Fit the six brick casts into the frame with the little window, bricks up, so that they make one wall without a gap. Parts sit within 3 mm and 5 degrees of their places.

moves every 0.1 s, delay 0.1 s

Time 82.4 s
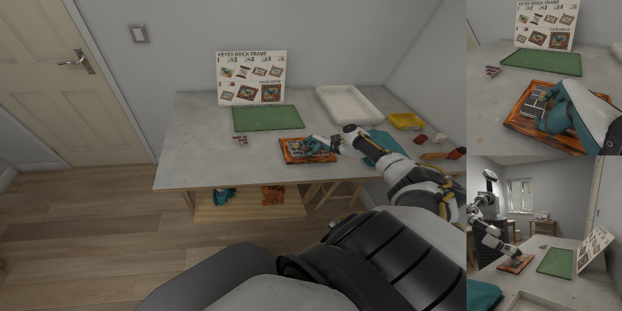C550 R582655388438579500491493599020t516522624i516571625m506545563r490543555l478542550e602584293

R499498499498500500500t501521495
R499497499
hold
hold
Rt501511498i501490498
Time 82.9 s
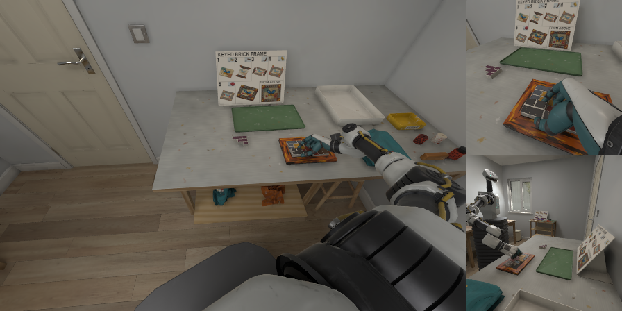C550 R582655388438579498491495599020t515522624i515571625m506545563r490543555l478542550e601584294

Rt501500500i501500500
Rt500498500i500502500
Rt500496500i500504500
Rt500496500i500504500
Ri500503500
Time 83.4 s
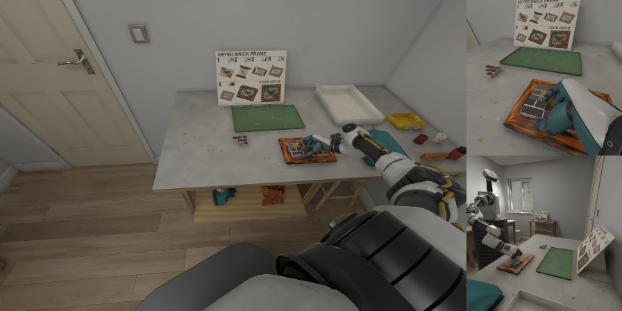C550 R582655388438579498491495599025t515519625i516574625m506545563r490543555l478542550e601584294

Rm500499505r500498504l500498504
Rm500498507r500499503l500499503
Rm500498507r500498507l501498506
Ri499500500m500500506r500499504l501499503
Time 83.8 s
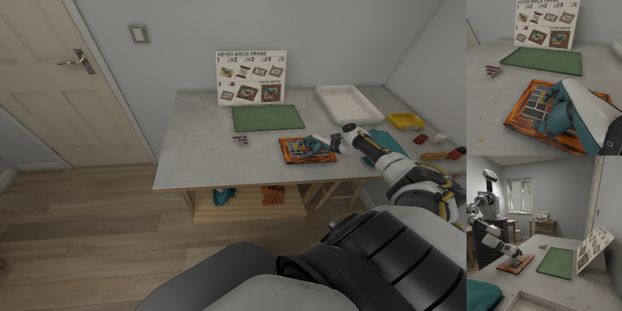C550 R582655388438579498491495599028t515517625i516576625m506543568r490541559l478541553e601584294

Rt499500500m500501505l500500502
Rr500500502l500500502
R499494499r500500502
R499488499r500500502
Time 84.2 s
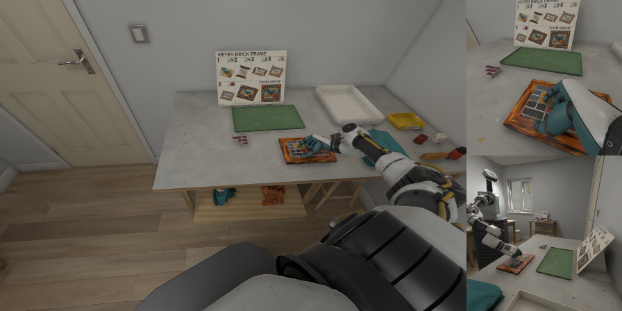C550 R582655388438579498491495599028t515517625i515576625m506543574r490540563l478540557e602583294

R499483499t500501500r500500502l500500502
R499482499r500500502
R499486499l501500501
hold
